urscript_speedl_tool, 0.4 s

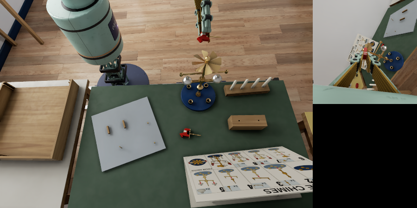R 129 479 516, 2 36 -93, -31 89 33, 13. Camera 1602, -9 91 41, 100 10 0

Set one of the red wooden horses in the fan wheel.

speedl(in_tool([0.058, 0.025, 0.010, 0.18, 0.09, -0.69]), a=5)
rq_move(255)
